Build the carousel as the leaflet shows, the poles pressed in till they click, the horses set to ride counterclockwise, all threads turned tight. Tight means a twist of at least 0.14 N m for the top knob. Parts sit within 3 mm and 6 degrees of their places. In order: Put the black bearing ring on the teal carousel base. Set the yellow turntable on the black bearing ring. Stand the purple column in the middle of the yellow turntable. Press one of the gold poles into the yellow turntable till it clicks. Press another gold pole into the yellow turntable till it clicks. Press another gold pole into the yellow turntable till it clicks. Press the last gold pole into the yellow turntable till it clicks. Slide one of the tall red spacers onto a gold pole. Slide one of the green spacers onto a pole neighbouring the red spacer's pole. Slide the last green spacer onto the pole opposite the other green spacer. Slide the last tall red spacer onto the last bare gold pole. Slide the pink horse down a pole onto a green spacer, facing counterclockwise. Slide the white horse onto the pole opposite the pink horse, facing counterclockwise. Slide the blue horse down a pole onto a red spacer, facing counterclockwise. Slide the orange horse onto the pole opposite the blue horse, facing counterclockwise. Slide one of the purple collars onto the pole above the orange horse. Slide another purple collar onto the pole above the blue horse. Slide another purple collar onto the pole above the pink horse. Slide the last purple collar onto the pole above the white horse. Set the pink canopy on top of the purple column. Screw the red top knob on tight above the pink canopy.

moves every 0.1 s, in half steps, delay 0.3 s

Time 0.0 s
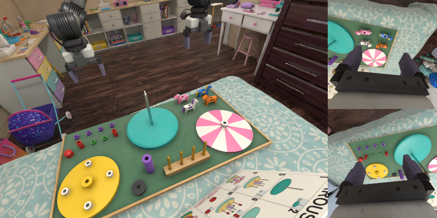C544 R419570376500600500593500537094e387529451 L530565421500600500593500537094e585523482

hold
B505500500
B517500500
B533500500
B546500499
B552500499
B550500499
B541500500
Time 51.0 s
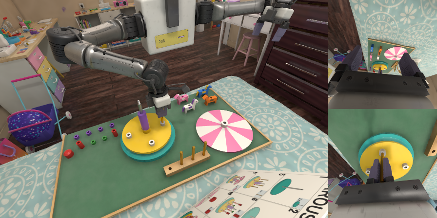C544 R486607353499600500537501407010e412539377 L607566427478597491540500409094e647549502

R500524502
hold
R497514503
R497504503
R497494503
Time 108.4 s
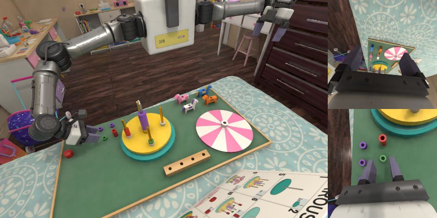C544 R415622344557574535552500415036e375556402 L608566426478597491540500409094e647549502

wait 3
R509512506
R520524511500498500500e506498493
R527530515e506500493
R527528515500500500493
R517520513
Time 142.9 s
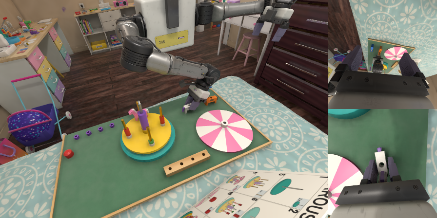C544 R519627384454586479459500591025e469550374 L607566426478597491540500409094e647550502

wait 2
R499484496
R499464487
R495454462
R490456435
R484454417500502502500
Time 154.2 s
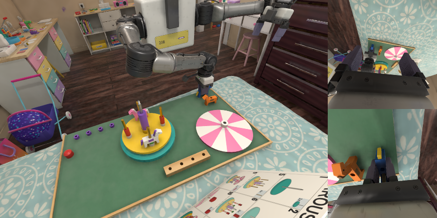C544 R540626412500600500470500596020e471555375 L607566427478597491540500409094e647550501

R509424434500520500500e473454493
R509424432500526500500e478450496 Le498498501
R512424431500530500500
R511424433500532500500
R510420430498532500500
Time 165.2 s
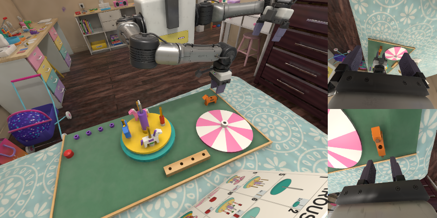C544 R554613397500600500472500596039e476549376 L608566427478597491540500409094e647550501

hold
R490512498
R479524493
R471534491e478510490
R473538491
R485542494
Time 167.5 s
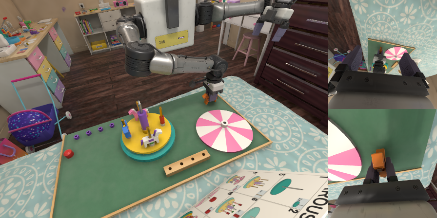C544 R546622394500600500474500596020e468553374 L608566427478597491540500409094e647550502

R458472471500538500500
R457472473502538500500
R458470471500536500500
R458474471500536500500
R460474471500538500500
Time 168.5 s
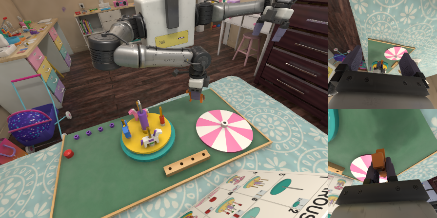C544 R524607379501600500536500593020e444544371 L607566427478597490540500409094e647549502

R462472472500536500500
R462472470500538502500
R462474470500538502500
R462474470500536500500
R462472470500536500500e465482509
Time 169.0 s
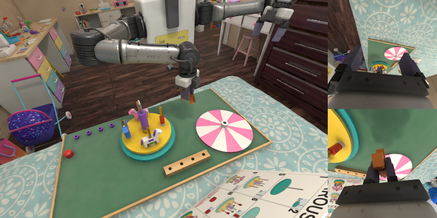C544 R512599370501600500568500573020e430539372 L607566427478597491540500409094e647549502

R463472468500536500500e466482510 Le500508498
R463476468500532500500e466490510
R462478470500526500500e468492510
R471488476500514500500e475494508
R480498482500506500500
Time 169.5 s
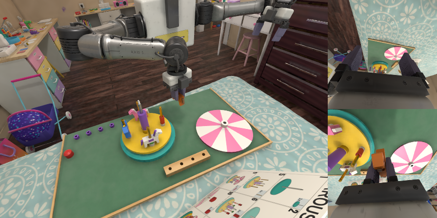C544 R503592363501600500587500549020e422536374 L607566427478597490540500409094e647549502

R490504491
R497506497
hold
R500502500
hold
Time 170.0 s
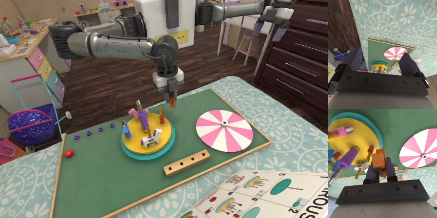C544 R496590357501600500593500537020e417535376 L607566426478597490540500409094e647550501

hold
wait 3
R485502492
R472502487
R465502485502500500500
R462504486
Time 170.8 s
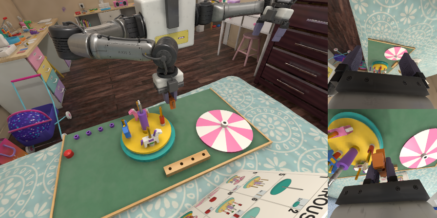C544 R495590356501600500593500537020e416536376 L608566427478597491540500409094e647550501

R470504488
R480504491500498502500
R489504495
R494506499
R498506500
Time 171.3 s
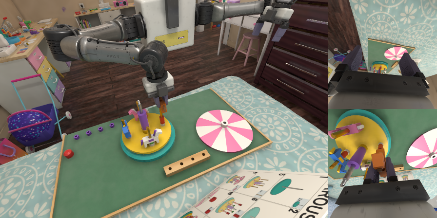C544 R487591353500600500593499537020e410537378 L607566427478597490540500409094e647550501

R500506500
R500508500
R500512500
R500516500
R500518500
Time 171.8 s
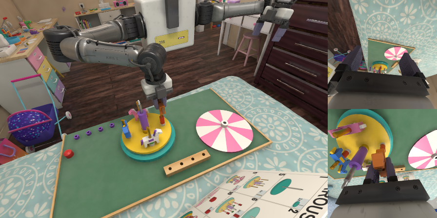C544 R486593353500600500593500538020e409538378 L607566427478597491540500409094e647550501

R500528500
R500538500e505508497
R500542500e500512498
R500538500e500516498
R500532500
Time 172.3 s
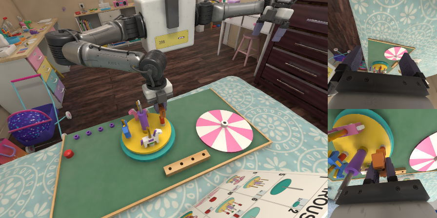C544 R486599353500600500593500538020e409540378 L607566427478597491540500409094e647550501

R500520500
R500510500
hold
hold
R500500500500500500512
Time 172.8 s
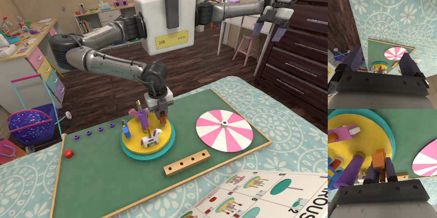C544 R486607353500600500593500538020e410544377 L607566427478597491540500409094e647550501

hold
hold
hold
hold
hold
R500498500500500500507
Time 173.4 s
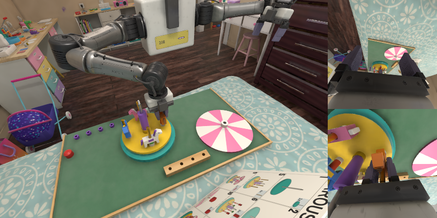C544 R486607353500600500593500538032e410544377 L607566427478597491540500409094e647550501

R500482500
R500458500500500500497
R498432500
R497418503
R488428514e482464512
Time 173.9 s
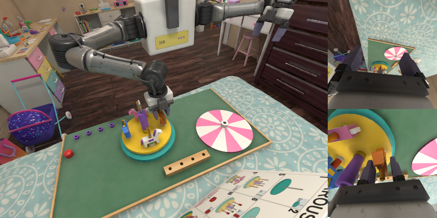C544 R486603353500600500593500538039e410542378 L608566427478597491540500409094e647550501

R476452529
R456476551
R438494565
R422500563
R412500554
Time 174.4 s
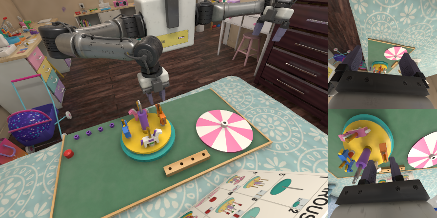C544 R481587359500600500593500538036e402536382 L608566426478597490540500409094e647550502

R404502537
R401504522
R407512507502502500500
R419522496
R428540484
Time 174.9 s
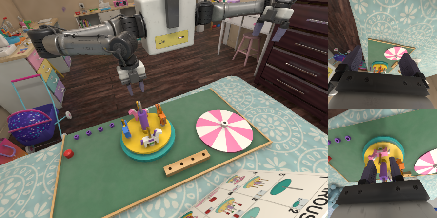C544 R457588372500600500593500538036e379541398 L607566427478597490540500409094e647550502

R434554475
R440568468
R447578464
R454584461
R461584459e500508498 Le498500500
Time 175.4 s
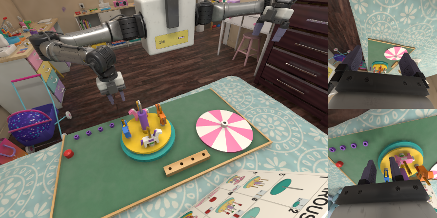C544 R439597368500600501593500537036e369547408 L607566427478597490540500409094e647550502

R468578465
R474564471
R484548481
R492530492
R497516497
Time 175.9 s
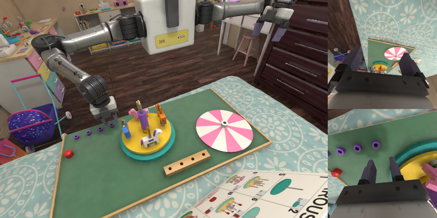C544 R427619358500600501593500537036e368551410 L607566426478597491540500409094e647550501

R500510498
hold
hold
R500500500
hold
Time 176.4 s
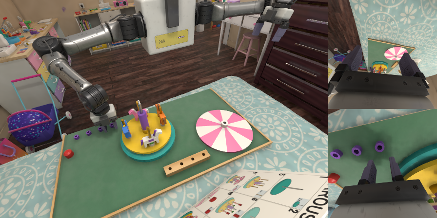C544 R426626356500600501593500537036e369552408 L607566427478597491540500409094e647550501

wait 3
R495506513
R490514524498500500500
R488522530
R490526524500502498493
R495522513
R499514504500500500500
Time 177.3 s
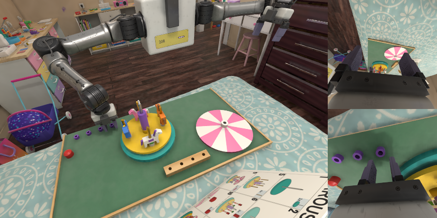C544 R424628359500600500593500537036e368553410 L607566426478597490540500409094e647550501

R500508500
hold
hold
R500498500500500500480
R500500500
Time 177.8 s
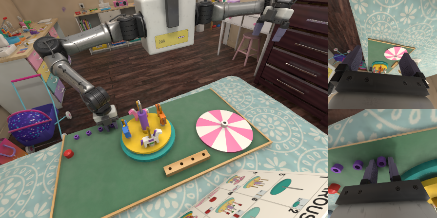C544 R423632362500600500593500536029e367554412 L608566426478597491540500409094e647550501

hold
hold
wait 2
R502480500
R505456503
R519432515
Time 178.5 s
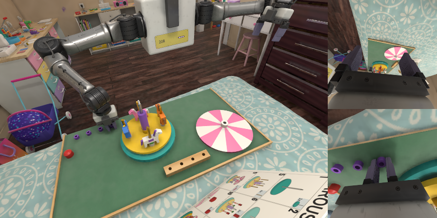C544 R423632362500600500593500536020e367554412 L607566427478597491540500409094e647550501

R535416525
R544410530
R546408530
R550408529
R555412527
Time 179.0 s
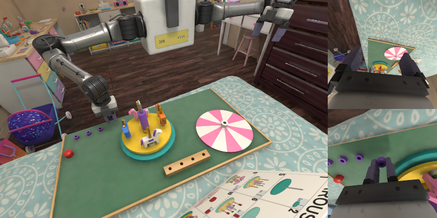C544 R428616366500600500593500536020e365551414 L607566427478597491540500409094e647550502

R563424520e530468462
R569440512e542460451
R579456499500498500500e555464440
R585472489
R591488474
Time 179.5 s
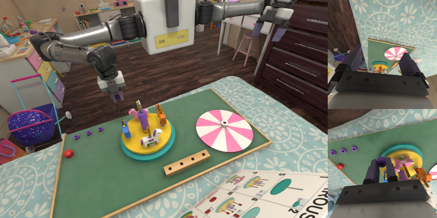C544 R442595372500600500593500536020e368547409 L607566427478597491540500409094e647550501

R593498458
R586500439
R575500426e584482447
R559502424
R543502430
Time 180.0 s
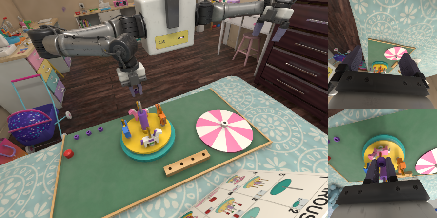C544 R467588366500600500593500537020e391538388 L608566427478597491540500409094e647550501

R526508449
R512514470
R503514486
R500508494
R499504498
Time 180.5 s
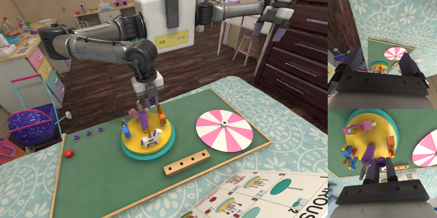C544 R480589349500600500593500537020e405537380 L608566426478597491540500409094e647551501

hold
hold
hold
hold
hold
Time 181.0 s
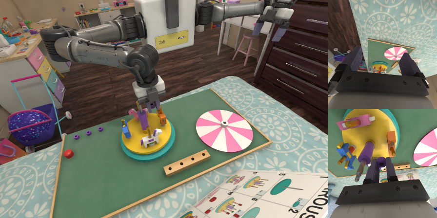C544 R480591348500600500593500537020e405538380 L607566427478597491540500409094e647551501

hold
R509502504
R521504507
R526504511
R526504511
R520506509
R515506506
R508506502
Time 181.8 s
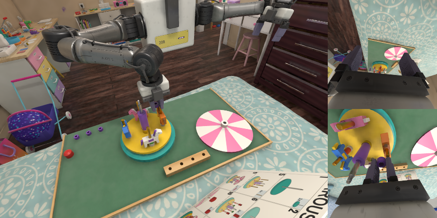C544 R485592350500600500593500537020e409538379 L608566427478597491540500409094e647551501

R504504501
R502506500
R500506500
R500508500
R500510500
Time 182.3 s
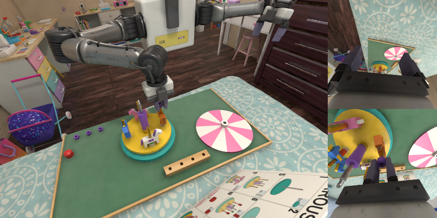C544 R487593350500600500593500537020e410539378 L607566427478597491540500409094e647551501

R500514500
R500518500
R500526500
R500532500e505508497
R500528500
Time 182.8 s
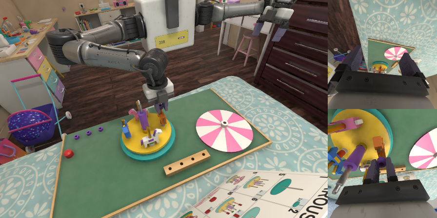C544 R487597350500600500593500537020e410540378 L607566427478597491540500409094e647551501

R500520500
hold
R500504500
hold
hold
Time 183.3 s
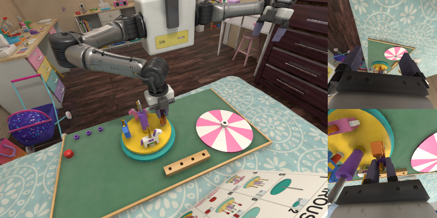C544 R487603350500600500593500537020e411542377 L607566427478597491540500409094e647550501

R500502500500500500510
R500502500500500500506
hold
hold
R500496500500500500507
R500480500
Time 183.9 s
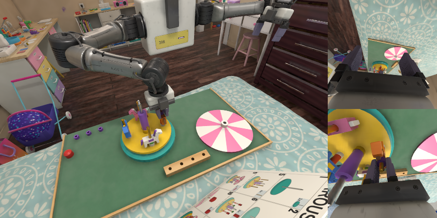C544 R487603350500600500593500537026e411543377 L607566426478597491540500409094e647550501

R498462501
R489450510
R480450522500500500509
R461468540
R440488555e438494532
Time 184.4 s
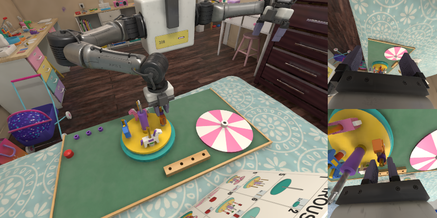C544 R487598351500600500593500537029e410541377 L608566426478597491540500409094e647550501

R425498559e423498542
R415500557
R408502547
R402500537
R400500526
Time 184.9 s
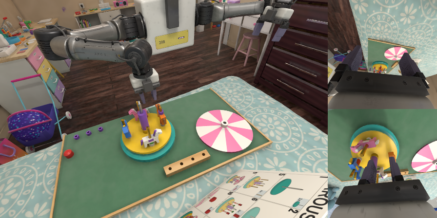C544 R472592363501600500593500537035e396538385 L607566427478597491540500409094e647550501

R399504515
R402514504501500502500
R406524495
R413536486
R419546479
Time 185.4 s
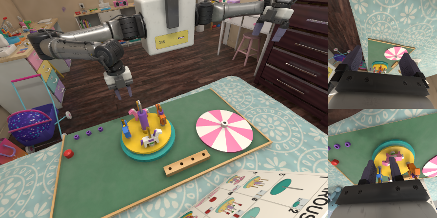C544 R446592371501600500593500537035e373544404 L607566427478597490540500409094e647550501

R429556471
R438564468
R443572463
R448576460
R457568466
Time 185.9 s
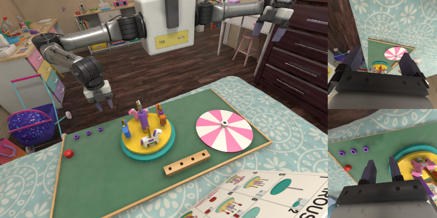C544 R422606365500600501593500537035e362551419 L607566427478597491540500409094e647550501

R468558473
R480542482
R490528491
R497516497
R498508500
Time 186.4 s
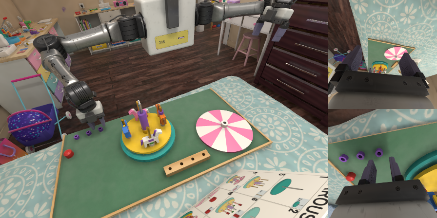C544 R412623357500600501593500537035e363553418 L607566427478597491540500409094e647550501

R500504498
hold
hold
R500500500
hold
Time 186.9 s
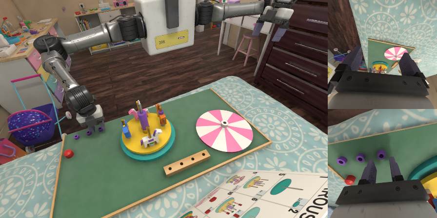C544 R411626356500600500593500537035e363553417 L607566427478597491540500409094e647550501

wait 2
R495506513500502500500
R489514526
R486522530
R489526526500500498494
R495522513
R499514504
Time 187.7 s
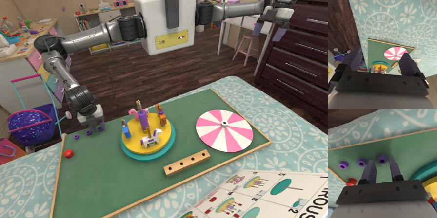C544 R410628360500600500593500536035e362554419 L607566426478597491540500409094e647550501

hold
hold
R500500500500500500480
hold
R500502500
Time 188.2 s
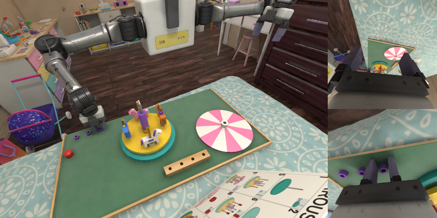C544 R408632362501600500593499536029e361554421 L608566426478597491540500409094e647550501

hold
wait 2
R502480499
R512458495
R533442484
R555434471
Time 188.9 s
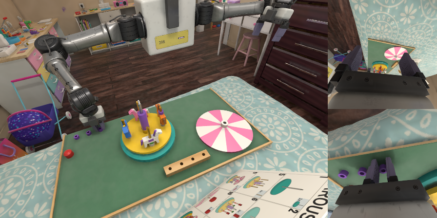C544 R408632362501600500593499536020e361554422 L607566426478597491540500409094e647550501

R571428465
R576426462
R575428464
R573428463
R575428464e552452441
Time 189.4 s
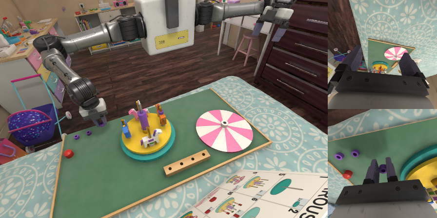C544 R419617357501600500593499536020e364553415 L607566427478597491540500409094e647550501

R573428463500498502500e556444442
R567432465
R556448473
R542466480
R530484487
